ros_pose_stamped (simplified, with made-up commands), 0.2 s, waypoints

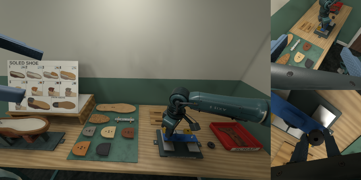R 450 -77 100, 1 0 -100, -84 54 -1, 31. L 244 238 466, 56 -61 -56, -81 -53 -23, 110. Base. Camera 117 18 532, 83 17 -54, 21 -98 0
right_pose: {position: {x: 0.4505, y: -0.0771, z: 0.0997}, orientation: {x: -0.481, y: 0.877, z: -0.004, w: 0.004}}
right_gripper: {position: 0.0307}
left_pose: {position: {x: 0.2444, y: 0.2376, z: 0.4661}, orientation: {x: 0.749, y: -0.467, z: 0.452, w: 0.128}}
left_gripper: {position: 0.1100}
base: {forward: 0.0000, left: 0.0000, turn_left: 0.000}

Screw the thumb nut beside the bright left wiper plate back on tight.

right_pose: {position: {x: 0.4503, y: -0.0772, z: 0.0977}, orientation: {x: -0.483, y: 0.876, z: -0.005, w: 0.008}}
right_gripper: {position: 0.0000}
left_pose: {position: {x: 0.2443, y: 0.2378, z: 0.4659}, orientation: {x: 0.749, y: -0.467, z: 0.452, w: 0.127}}
